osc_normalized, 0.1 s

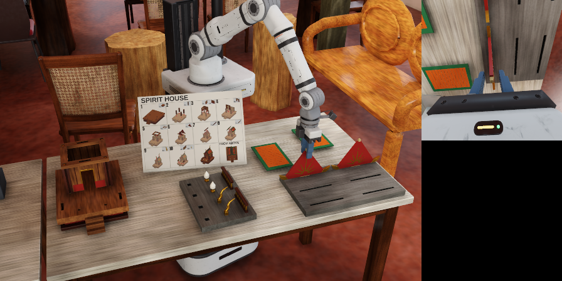R 635 87 128, 0 0 -100, 96 -27 0, 32. Base. Camera 1730 -994 1105, -73 44 -52, 53 85 -2

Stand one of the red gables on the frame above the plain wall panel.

[0.000, 0.001, -0.057, 0.000, 0.000, 0.000, 0.42, 0.000, 0.000, 0.000]
